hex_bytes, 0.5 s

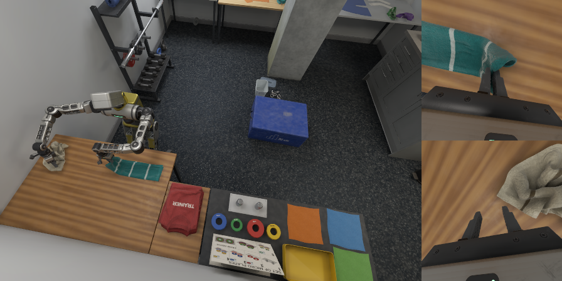R -1237 1421 554, -4 97 -26, -68 16 72, 46. L -792 1421 579, 5 99 -11, -98 7 17, 7. Base. Camera 2361, 2 87 49, 100 -2 0

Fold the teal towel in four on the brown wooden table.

8008008008008008009598196AF6F38117EF7E9EDD800800800
